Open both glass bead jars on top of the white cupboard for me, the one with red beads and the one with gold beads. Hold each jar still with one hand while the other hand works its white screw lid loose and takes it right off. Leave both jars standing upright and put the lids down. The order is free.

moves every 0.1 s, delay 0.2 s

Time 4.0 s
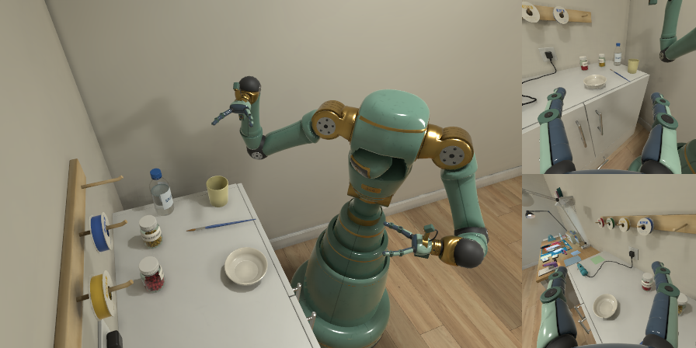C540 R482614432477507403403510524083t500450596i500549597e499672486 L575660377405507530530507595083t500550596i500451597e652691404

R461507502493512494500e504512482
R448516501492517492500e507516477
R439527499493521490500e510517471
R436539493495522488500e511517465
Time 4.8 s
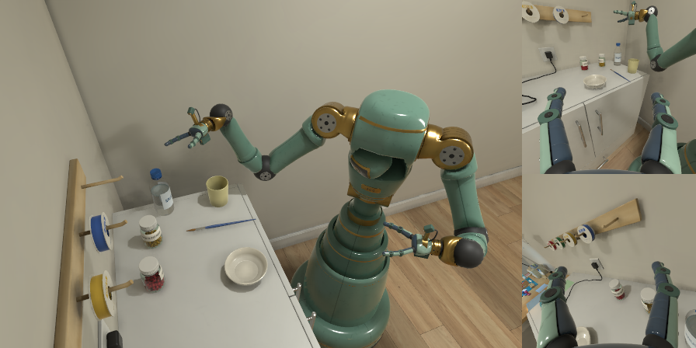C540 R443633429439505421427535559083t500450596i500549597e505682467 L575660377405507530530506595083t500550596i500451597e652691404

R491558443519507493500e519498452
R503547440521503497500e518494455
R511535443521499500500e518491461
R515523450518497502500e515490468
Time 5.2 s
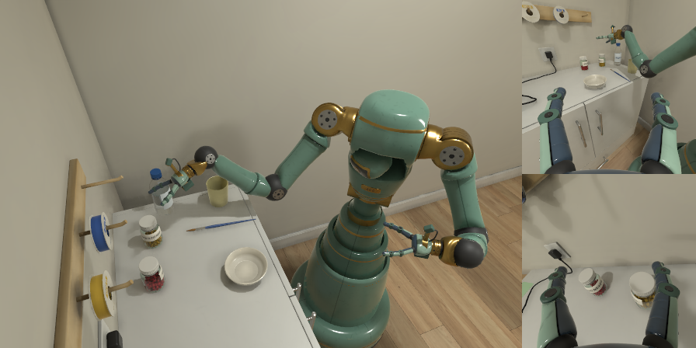C540 R430662409428531438445528578083t500450596i500549597e513684446 L575660377405507530530506595083t500550596i500451597e652691404

R516514460515496503500e512491476
R513507472510497503500e509493483
R507502486505498502500e505495491 L501499501
R503500496
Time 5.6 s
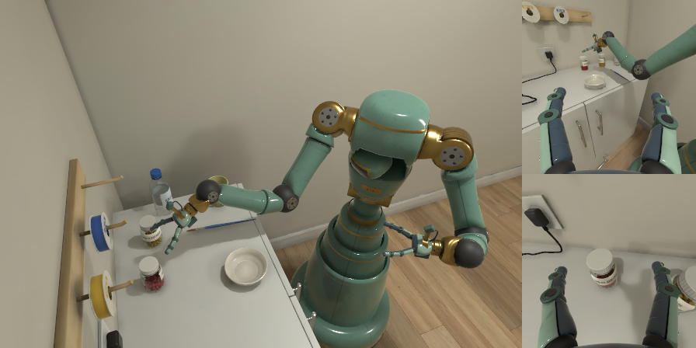C540 R435673388429545445442507581083t500450596i500549597e519680432 L575660377405507530530506595083t500550596i500451597e652691404

R501500500
hold
hold
hold
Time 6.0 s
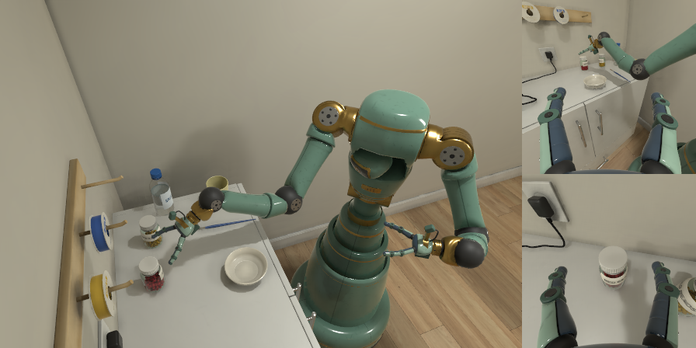C540 R437675382429547447440500580083t500450596i500549597e521679429 L576660377405507530530506595083t500550596i500451597e652691404

hold
R501498502
R501498503
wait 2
R498507500498500503500t500501500i500498500 L496500501499498498500t500499500i500502500
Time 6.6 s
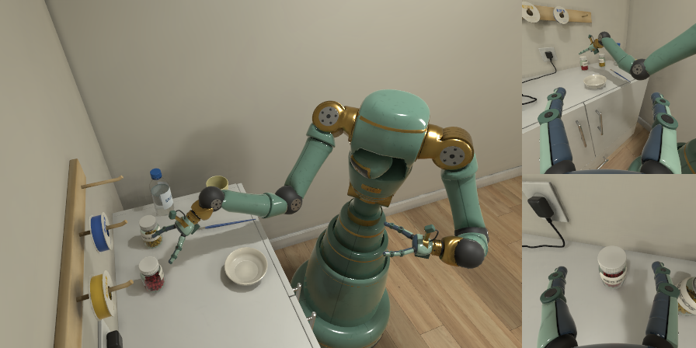C540 R437675382429547447440500580083t500450596i500549597e521679429 L576660377405507530530506595083t500550596i500451597e652691404

R496516499495500506500t500505500i500495500 L491499501498495496500t500495500i500505500
R495524498493500509500 L486499501497492494500i500505500
R493529497492500511500t500505500i500496500 L482499502497489492500t500495500i500505500
R491530496491500512500t500504500i500496500 L480499501497488491500t500496500i500504500
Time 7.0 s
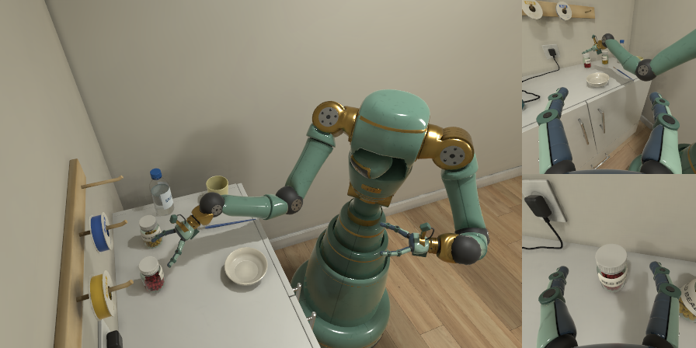C540 R436679382427540445440500580082t500453597i500546597e522681431 L573660377404512525526507596082t500547597i500454597e652690404

R490528494491500512500t500504500i500496500 L479499501496489491500t500496500i500505500
R489523493492500510500i500496500 L479499501496489491500i500503500
R489517493493500509500t500503500i500496500 L480499502496488491500t500498501i500504501
R492511495495500506500i500496500 L480499501496488491500t500488501i500519500
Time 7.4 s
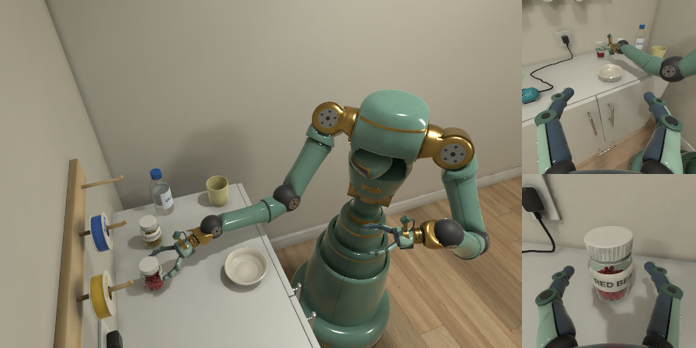C540 R432692379422519441440500580071t500459597i500541597e520684437 L563660377404526507510510599071t500541597i500460597e649689399

R495506499497501504500t500503500i500496500 L480499501496489491500t500498501i500505501
R498502500t500498500i500496500 L480499501496489491500t500490500i500517499
Ri500496500 L480500501496488491500t500506499i500490499
Ri500496500 L480500501496488491500
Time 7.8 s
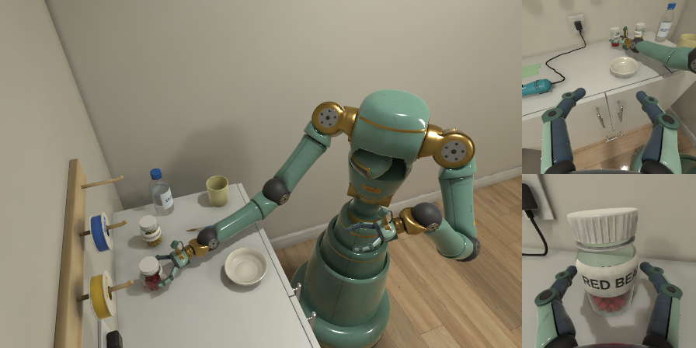C540 R428697377420509441440500580064t500462597i500536597e513680440 L554660377408539489495515599054t500535598i500470598e639688394

Ri500496500 L480499501496489491500
Ri500496500 L480499500496489491500
Ri500496500 L481499501497489491500
Ri500496500 L484499501497490492500
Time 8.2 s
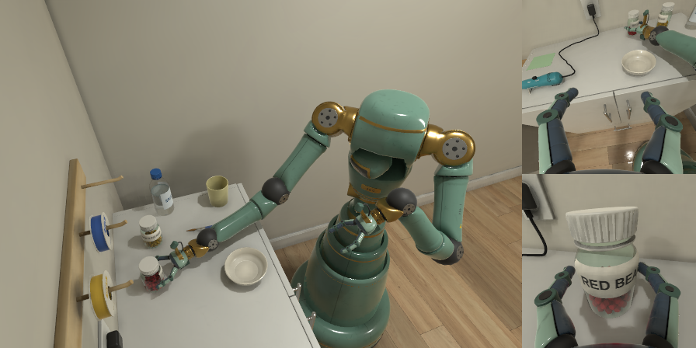C540 R428697377420509441440500580063t500459597i500532597e512680440 L545661377418549471480523595066t500539597i500462597e625686390

Ri500495500 L488499501497492494500
Rt500503500i500499500 L493499501498495496500e489491493
Rt500514500i500485498 L496499500499497498500e496492492
Rt500527497i500468489 Le499495495
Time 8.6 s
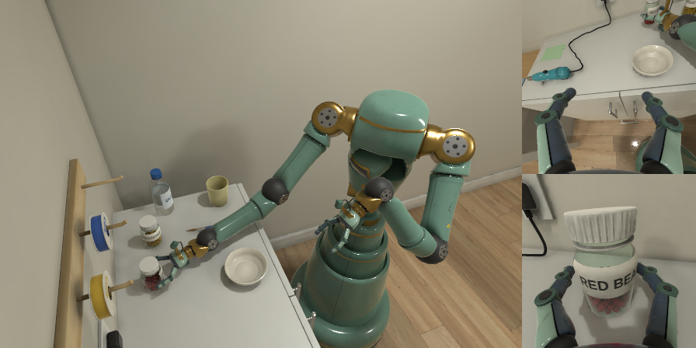C540 R428697377420509441440500580060t500459597i500529597e512680440 L539661377428556459471529591068t500540597i500461597e613682388

Rt500537491i500456475
Rt500537489i500456472
Rt500539486i500455469
Rt500540485
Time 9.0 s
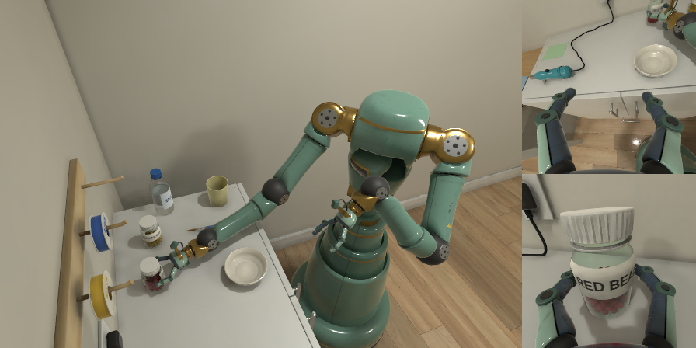C540 R428697377420509440440500580048t500466597i500525596e512680440 L537661376430557457469530590068t500540597i500461597e612680386

Ri500455468
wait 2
R503497501 L502499501
L502499502
hold
L502499501
